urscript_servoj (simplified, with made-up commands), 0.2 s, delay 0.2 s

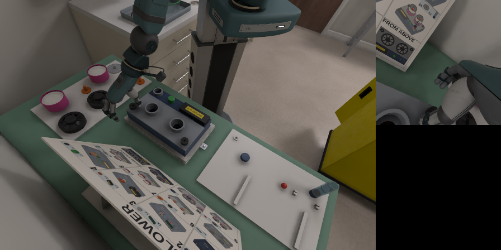R joints 66 46 113 -15 0, 296 -491 82, 0 1 -100, 41 -91 -1, 67, tips 15 2 124, 24 84 126, 6 84 125. Torso joints 738. Base. Camera 716 -421 563, -54 20 -81, 26 96 6
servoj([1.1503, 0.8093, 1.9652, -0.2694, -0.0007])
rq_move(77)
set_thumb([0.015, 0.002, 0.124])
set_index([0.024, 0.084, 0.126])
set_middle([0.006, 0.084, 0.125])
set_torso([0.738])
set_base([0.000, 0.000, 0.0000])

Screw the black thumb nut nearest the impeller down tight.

servoj([1.1689, 0.8312, 1.9051, -0.2396, -0.0046])
rq_move(112)
set_thumb([0.015, 0.016, 0.124])
set_index([0.023, 0.084, 0.126])
set_base([0.000, 0.000, 0.0011])
